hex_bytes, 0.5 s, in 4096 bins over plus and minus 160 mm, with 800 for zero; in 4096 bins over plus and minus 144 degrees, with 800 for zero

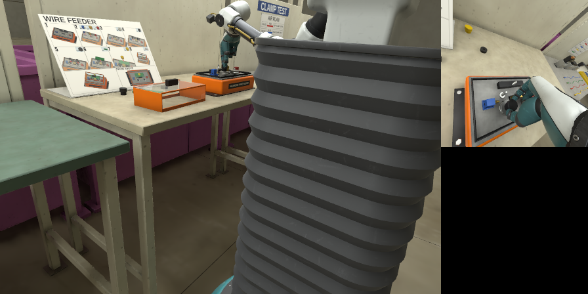R 24 121 1222, -1 100 -1, -20 1 98, 11, tips 16 29 124, 15 65 125, 7 44 64, -10 41 57, -21 41 52. Base. Camera 1089, 2 38 92, 100 -6 0

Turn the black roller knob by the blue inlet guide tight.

8128098097FE802AC4FFF7F97CA8187FF83581380080D8007F48097FC800800800800800800
